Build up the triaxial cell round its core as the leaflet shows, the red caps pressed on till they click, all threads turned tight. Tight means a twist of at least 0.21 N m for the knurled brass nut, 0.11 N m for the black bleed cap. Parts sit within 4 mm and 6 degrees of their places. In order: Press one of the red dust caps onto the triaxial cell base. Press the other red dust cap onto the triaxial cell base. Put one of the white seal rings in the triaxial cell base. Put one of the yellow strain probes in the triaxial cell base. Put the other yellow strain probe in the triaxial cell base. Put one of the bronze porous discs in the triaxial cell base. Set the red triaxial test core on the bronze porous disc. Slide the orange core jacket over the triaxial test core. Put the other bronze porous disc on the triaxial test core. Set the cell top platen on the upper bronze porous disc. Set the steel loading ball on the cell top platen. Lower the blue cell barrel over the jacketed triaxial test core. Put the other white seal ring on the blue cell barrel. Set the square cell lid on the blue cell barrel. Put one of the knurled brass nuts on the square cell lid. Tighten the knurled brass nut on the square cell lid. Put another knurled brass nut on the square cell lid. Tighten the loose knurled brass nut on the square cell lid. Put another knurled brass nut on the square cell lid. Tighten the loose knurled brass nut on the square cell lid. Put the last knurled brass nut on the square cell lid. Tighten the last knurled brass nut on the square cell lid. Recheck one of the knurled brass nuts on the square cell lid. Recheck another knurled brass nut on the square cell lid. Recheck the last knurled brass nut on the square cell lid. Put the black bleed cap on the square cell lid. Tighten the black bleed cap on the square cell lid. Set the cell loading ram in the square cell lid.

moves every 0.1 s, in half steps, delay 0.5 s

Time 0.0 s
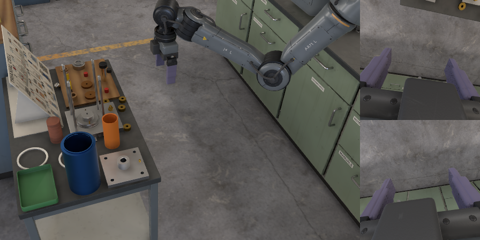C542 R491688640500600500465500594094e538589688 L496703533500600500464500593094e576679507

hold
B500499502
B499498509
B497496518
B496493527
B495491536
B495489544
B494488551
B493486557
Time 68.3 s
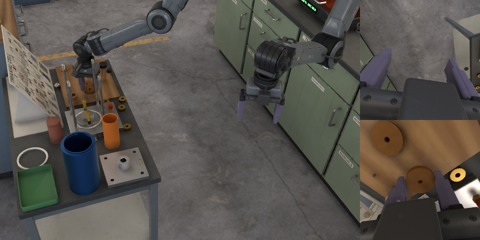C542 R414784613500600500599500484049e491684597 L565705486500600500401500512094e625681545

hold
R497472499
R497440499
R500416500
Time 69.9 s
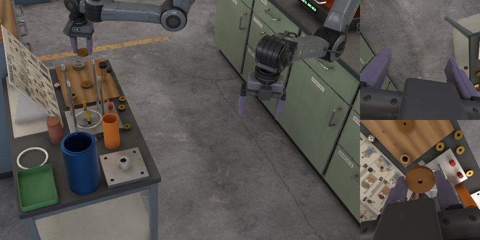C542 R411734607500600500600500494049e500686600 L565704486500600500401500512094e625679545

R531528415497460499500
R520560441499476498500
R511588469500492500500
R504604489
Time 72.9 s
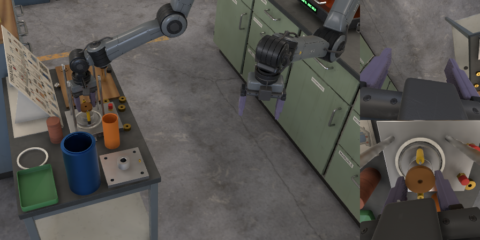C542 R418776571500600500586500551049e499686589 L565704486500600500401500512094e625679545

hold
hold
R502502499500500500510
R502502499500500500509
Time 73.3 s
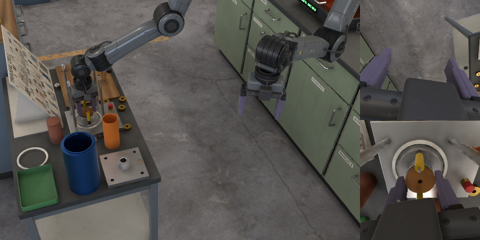C542 R418781571500600500586500551049e496684588 L565704485500600500401500512094e625679545

hold
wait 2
R500500500
R498494501
R498474501
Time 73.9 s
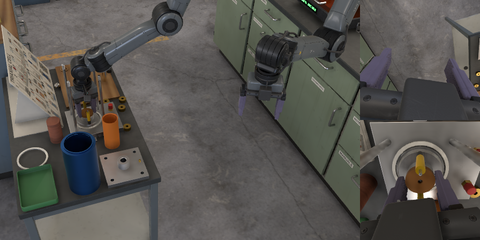C542 R418782571500600500586500551049e496684588 L565704486500600500401500512094e625679545

R500448500
R499420503506498504500
R497402503511496506504
R497392503514496507500
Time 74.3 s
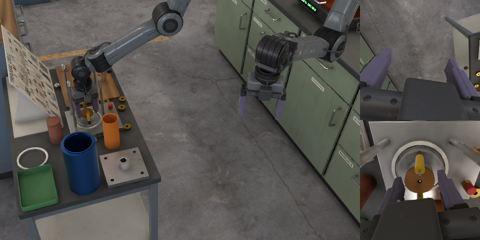C542 R418782571500600500586500551058e496684588 L565704486500600500401500512094e625679545

R492392501517494510507
R473400494520492511500
R449410487520492511500
R421430479521492513500
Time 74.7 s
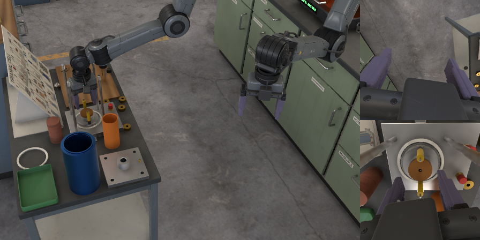C542 R418765571497600504585501552058e504688592 L565704486500600500401500512094e625679545

R407456470521492513500
R411470460519492514500
R425474447516494513500
R460482432514494512500
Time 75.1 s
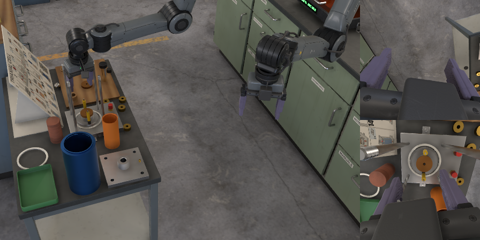C542 R412743570487598517582500557065e500686599 L565704486500600500401500512094e625679545

R491490419514494512500
R509516431511494511500
R508538453508496508500
R506546478504498505500
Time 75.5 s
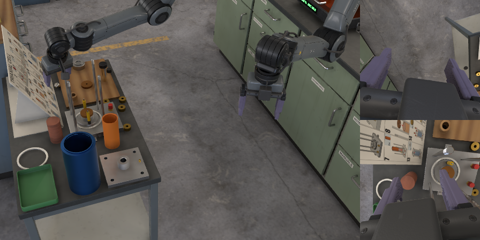C542 R393735561477592531579500561065e481676594 L565704486500600500401500512094e625679545

R501540493502498504500
R502524499
hold
hold
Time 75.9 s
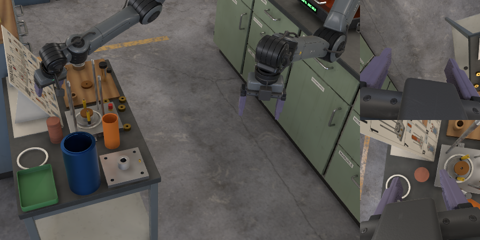C542 R393738547469587538577500564065e476672584 L565704485500600500401500512094e625679545

hold
R500502500
R500508500e495504504 L500508500e502508499
R500520500e495516504 L500520500e502520499
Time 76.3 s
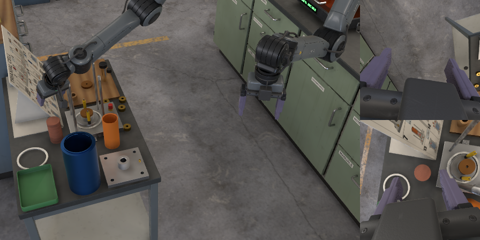C542 R393744546467586538576501565065e477671582 L565704486500600500401500512094e625679545

R499532503e498532501 L501534502e500534500
R500544500e498538496 L502544499e501542502
R502552499e499540494 L502550499e502544504
R500546500e498538496 L500544500e501542502
R500540500e500540500 L500540500e500540500
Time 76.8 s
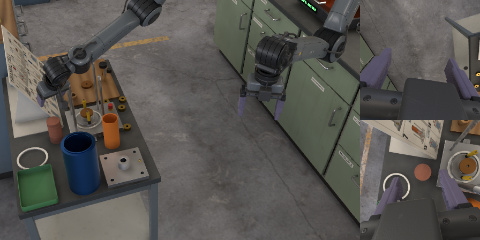C542 R393746546467586538576501565065e476673582 L565706485500600500401500512094e625681545

R500536500e500540500 L500538500e500540500
R502538499e500538500 L500538500e500540500
R500540500e499538498 L500538500e500538500
R498538501e499538498 L500538500e499538498
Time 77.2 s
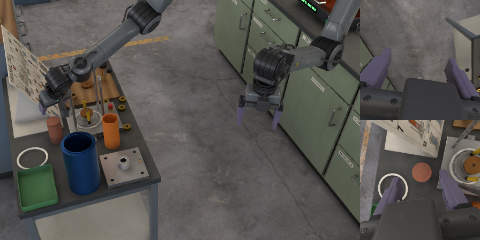C542 R393755546467586538576500565065e476680581 L565715486500600500401500512094e625688546

R500538500e498538501 L498538501e500538500
R500536500e498538501 L500538500e500538500
R500534500e500538500 L500536500e500538500
R500534500e500538500 L500532500e499538498
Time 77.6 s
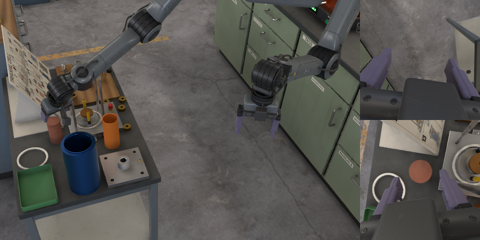C542 R393764546467586538576500565065e476688581 L565724486500600500401500512094e625697546

R500528500e498540505 L500526500e498536496
R500514500e499526507 L500514500e498524496
hold
hold
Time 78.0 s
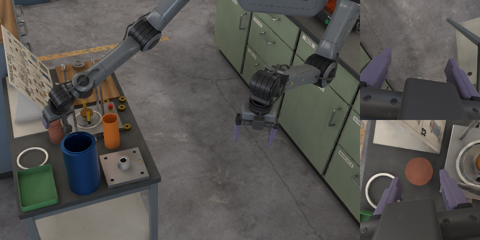C542 R393772546467586538576501565065e476697581 L565732486500600500401500512094e625705546

hold
hold
R496516506
R490530513501500497500
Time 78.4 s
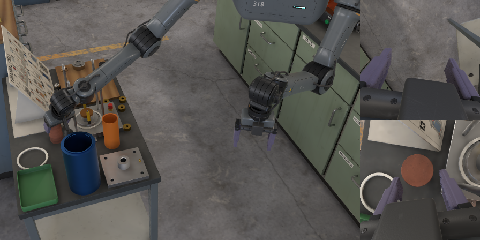C542 R393777546467586538576501565065e476704582 L565737486500600500401500512094e625712545

R489534515
R490530513500500500475
R490528513
R491522510
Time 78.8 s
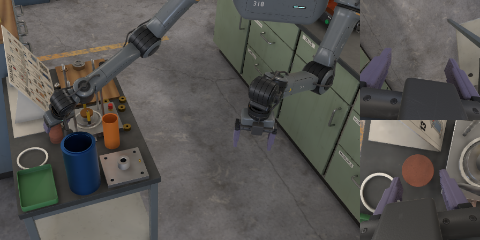C542 R392778546467586538576501565065e476704582 L565737486500600500401500512094e625712545

R495512504
hold
hold
R501500502
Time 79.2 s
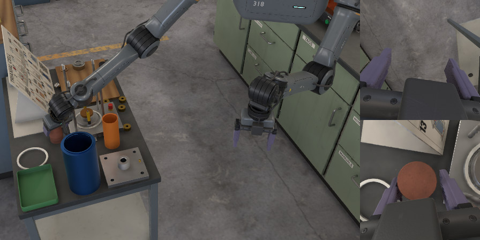C542 R390784549468587539576499565065e475702579 L565737486500600500401500512094e625712545

hold
hold
hold
hold
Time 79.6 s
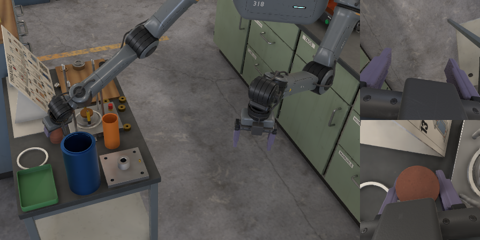C542 R390787550468587538576500565054e474701576 L565737485500600500401500512094e625712545

hold
R507478491
R513456479499498498500
R510440467496494495500
R508430462492488492500
R506426458491484489500
R504428459488482488500
R503428455485478489500
R503428455482476493500
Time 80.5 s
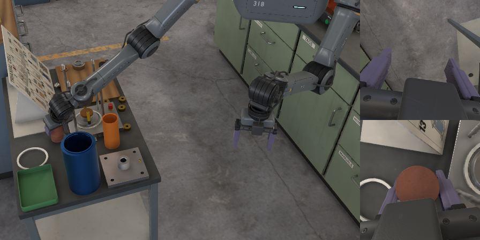C542 R392781547468587537575499566054e476704581 L565737486500600500401500512094e625712545

R503430457481474495500
R504430459481474497500
R517432462485472500500
R530436468488472503500
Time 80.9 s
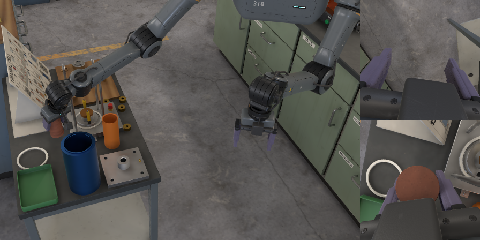C542 R394766538472592526566499575054e478706582 L565737486500600500401500512094e625712545

R545454478492474506500
R553474486495474509500
R552510495500474511500
R546540500506476513500
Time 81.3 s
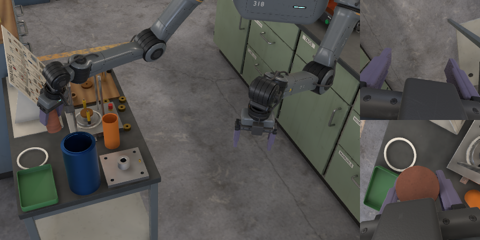C542 R395751529472596507550508586054e483709580 L565737486500600500401500512094e625712545

R537558504511478515500
R528564505513478514500
R521568504512478512500
R514570503514480512500e479488553
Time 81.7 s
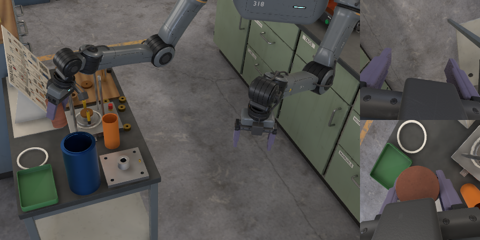C542 R405743525467594495531515594054e493715584 L565737486500600500401500512094e625712545

R508572503513482510500e469484539
R501570502509486507500
R500564500507492506500
R500552500
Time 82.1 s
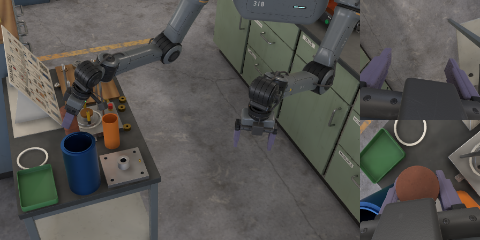C542 R413754526459591496514510598054e495717594 L565737486500600500401500512094e625712545

R498538501501500502500
R498526501501500502500
R498522501
R500522500
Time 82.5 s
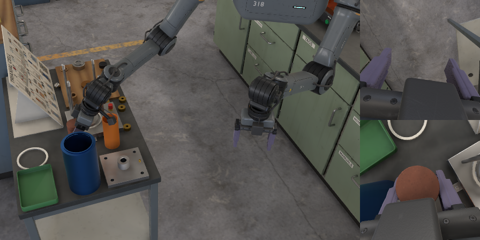C542 R415771527452588498500502600054e490715603 L565737486500600500401500512094e625712545

R500520500
R500518500
R499510498
hold
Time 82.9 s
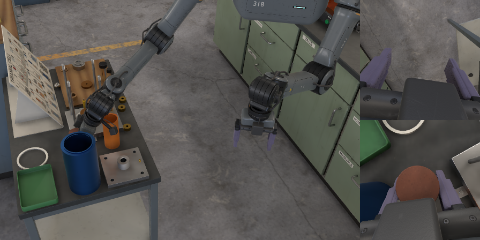C542 R415781527450587500499500600054e488713602 L565737486500600500401500512094e625712545

hold
hold
hold
R500500500500500500512
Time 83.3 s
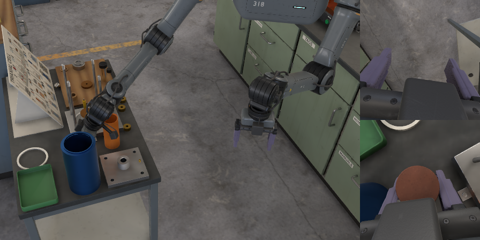C542 R415786527450587500499500600054e488713601 L565737486500600500401500512094e625712545

hold
hold
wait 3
R500488500
R500466500
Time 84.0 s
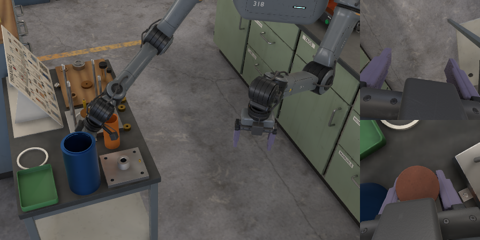C542 R415786527450587500499500600063e488713601 L565737486500600500401500512094e625712545

R500450500501506491500
R504446500500518474500
R506446499496528460500
R509454501493532453500
R509460501492532451500
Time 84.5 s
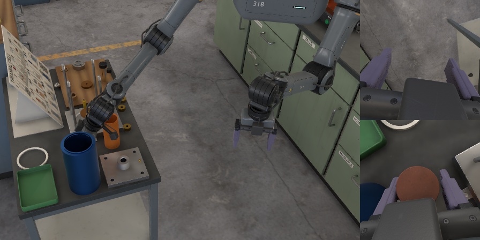C542 R415784527450587500499500600066e488714602 L565737486500600500401500512094e625712545

R506460499492530456500
R501468497493522468500
R497484499495512483500
R498496501
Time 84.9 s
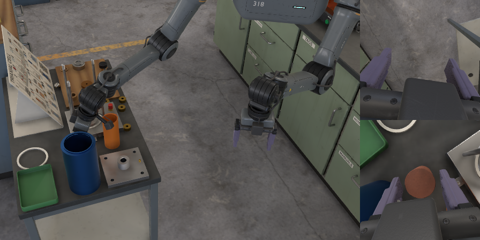C542 R415774527466594503511500599066e493716593 L565737486500600500401500512094e625712545

hold
hold
hold
hold
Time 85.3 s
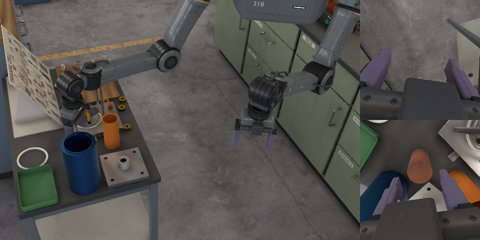C542 R416765527499600500533500595066e493713573 L565737485500600500401500512094e625712545

R500522500
R500544500
R501550502
R501546502500500500474
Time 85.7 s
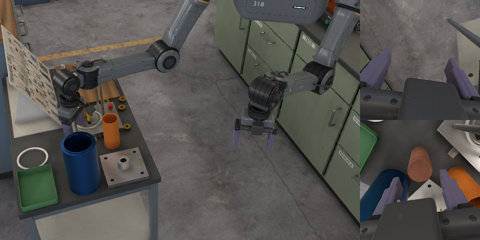C542 R416765527500600500533500594066e493713573 L565737486500600500401500512094e625712545

R500538500
R500530500
R500516500
hold
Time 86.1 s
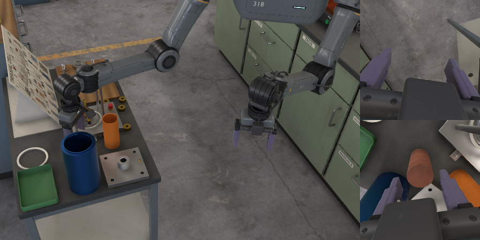C542 R416772527500600500533500594066e492713574 L565737486500600500401500512094e625712545

hold
R500500500
hold
hold
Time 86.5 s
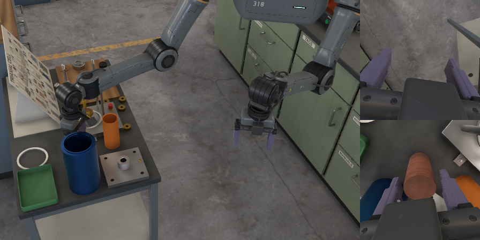C542 R416779527500600500533500594052e492713575 L565737486500600500401500512094e625712545

R500496500 L500496500
R500486500e498484501 L500486500e500486500
R499470498e496468502 L500472500e501470502
R495454498e497458499 L497460499e500460500
R497444499e501460497 L497452499e499458498
R500446500e504460498 L500450500e499458498
